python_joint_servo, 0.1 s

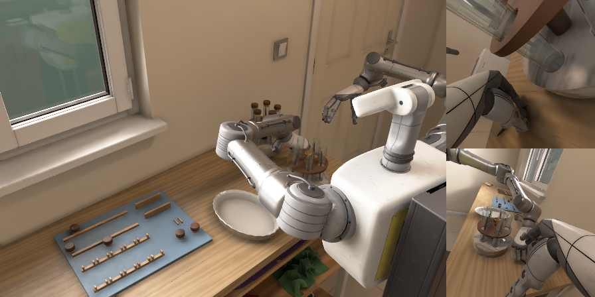R joints 60 85 -50 93 142 -75 -45, 559 -367 1025, -24 28 -93, 35 92 18, 104, tips 9 -10 133, 25 112 135, 6 113 135, -11 113 131. L joints 88 14 -86 72 116 -40 -69, 629 -220 846, 29 -19 -94, 55 83 0, 0, tips 18 -43 123, 19 -61 124, 7 -46 80, -11 -44 71. Torso joints 669. Base. Camera -424 741 1799, 73 -42 -54, -51 -86 -1
right.servo_j([1.042, 1.476, -0.870, 1.623, 2.482, -1.316, -0.793])
right.gripper.move(0.104)
right.move_thumb(0.009, -0.010, 0.133)
right.move_index(0.025, 0.112, 0.135)
right.move_middle(0.006, 0.113, 0.135)
right.move_ring(-0.011, 0.113, 0.131)
left.servo_j([1.534, 0.238, -1.506, 1.260, 2.021, -0.697, -1.208])
left.gripper.move(0.000)
left.move_thumb(0.018, -0.043, 0.123)
left.move_index(0.019, -0.061, 0.124)
left.move_middle(0.007, -0.046, 0.080)
left.move_ring(-0.011, -0.044, 0.071)
torso.move(0.669)
base.move(0.000, 0.000, 0.000)

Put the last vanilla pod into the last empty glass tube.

right.move_middle(0.007, 0.113, 0.135)
left.servo_j([1.536, 0.240, -1.506, 1.262, 2.020, -0.699, -1.206])
left.move_thumb(0.019, -0.048, 0.120)
left.move_index(0.020, -0.057, 0.121)
left.move_middle(0.007, -0.046, 0.076)
left.move_ring(-0.011, -0.043, 0.068)
